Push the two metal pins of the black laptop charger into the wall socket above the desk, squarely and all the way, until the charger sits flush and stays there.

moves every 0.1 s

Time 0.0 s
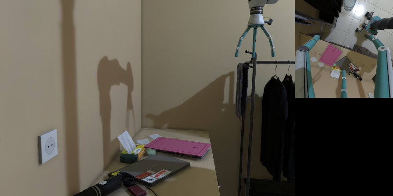C507 R637484582500600500465500406175t500404700i583548700m417548700e658392493

R501499498
B501500503
B503502510
B507504519
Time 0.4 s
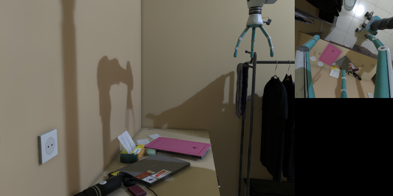C507 R634485580500600500467500406175t500404700i583548700m417548700e657392492

B510506529
B513508538
B516509547
B519511554
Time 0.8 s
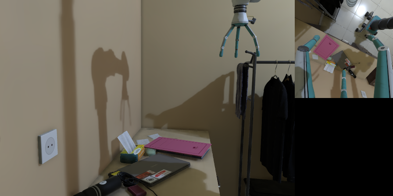C507 R609484569500600500479500402175t500404700i583548700m417548700e644392486

B522512561
B523514567
B525515573
B526516576
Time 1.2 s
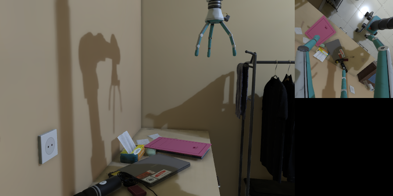C507 R571485545500600500500500400175t500404700i583548700m417548700e624392471

B527516579
B527516580
B527517581
B527517580
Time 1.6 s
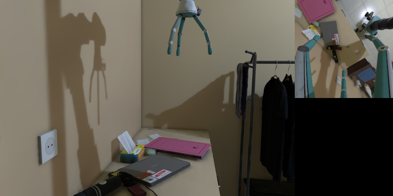C507 R534485508501600500524500403175t500404700i583548700m417548700e604392449

B526516577
B525515573
B523514569
B522513564
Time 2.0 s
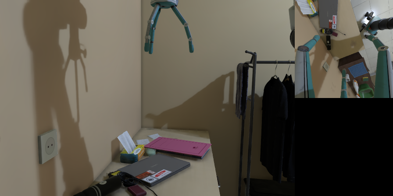C507 R511484467501600500545500411175t500404700i583548700m417548700e591392424

B519511558
B517510550
B514508542
B512506533
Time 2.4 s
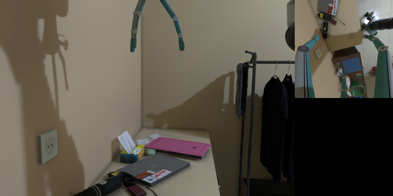C507 R500484438500600500557500418175t500404700i583548700m417548700e585392406

B508504523
B505503513
hold
R502498501
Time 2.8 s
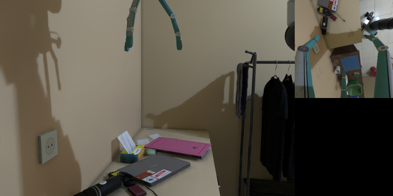C507 R498484431500600500560500420175t500404700i583548700m417548700e584392401

hold
hold
hold
hold
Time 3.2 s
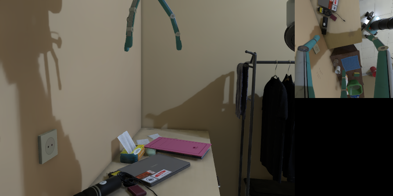C507 R498484431500600500560500420175t500404700i583548700m417548700e584392401

hold
hold
hold
R500506506500502501500t500504500i497498500m503498500
R497514512500504501500t500509500i492495500m508495500
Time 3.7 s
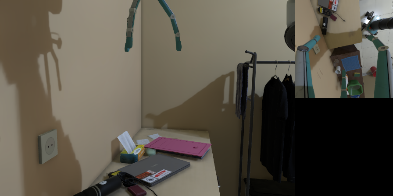C507 R498486432500600500559500419174t500407700i581547700m419547700e584392401

R494525522500507502500t500512500i490494500m510494500
R491534529501509502500t500511500i490495500m510495500
R489541536501511502500t500511500i490495500m510495500
R488545540501512503500t500511500i490495500m510495500e465511518
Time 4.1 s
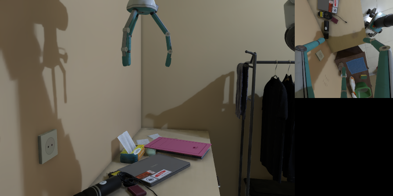C507 R494498442498600501550501413142t500423700i567539700m433539700e577395403

R487547542501513503500t500511500i491494500m509494500e464513522
R487548542501514504500t500511500i491494500m509494500e463515524
R487548542501514504500t500511500i491494500m509494500
R487548541501513504500t500511500i490495500m510495500
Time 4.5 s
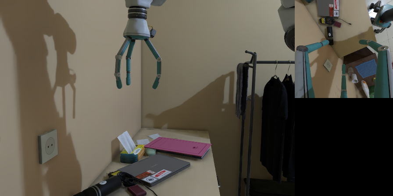C507 R488515457495600502535503406114t500437700i555532700m445532700e565399411

R487548542502513504500t500511500i490495500m510495500
R487548542502513504500t500511500i490494500m510494500
R487548541501513504500t500511500i490494500m510494500
R487548541501513504500t500510500i490494500m510494500
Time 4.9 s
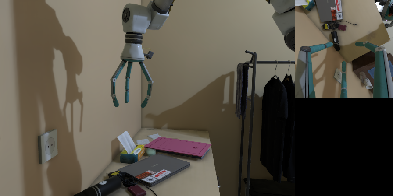C507 R483532472491600504520506402084t500452700i542524700m458524700e552407420

R487548541501514503500t500511499i487493499m513493499e465531536
R487547542501514503500t500501500i499499500m501499500
R487547541501513504500t500499500i501500500m499500500
R487548541501513504500t500498500
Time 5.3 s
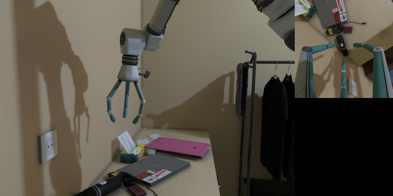C507 R477550487489599506503507400074t500456700i538521700m462521700e541417432

R487548541502513504500
R487548541502513504500
R487547542501513504500
R487547542501514504500
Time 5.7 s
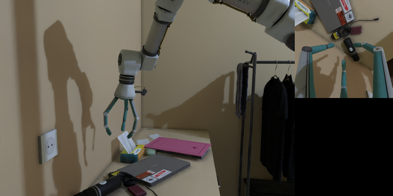C507 R472567501487599510487508401074t500457699i538521700m462521700e533431443

R487547542501514504500
R487548540501513504500
R489550534501511503500
R491550527501509503500
